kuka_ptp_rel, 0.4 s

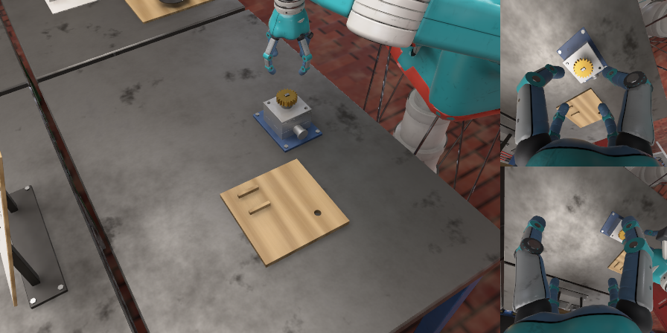R joints 112 49 -80 81 115 -99 -33, 487 -155 334, 0 0 -100, 0 100 0, 126, tips 0 -73 123, 72 0 123, 0 72 123, -72 0 123. L joints 113 30 -90 95 -67 76 -70, 400 3 196, 0 1 -100, -89 -45 0, 74, tips 0 44 123, 44 0 123, 0 -44 123, -44 0 123. Torso joints 412. Camera 626 788 800, -10 -64 -76, -98 21 -4

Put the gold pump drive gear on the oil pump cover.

END
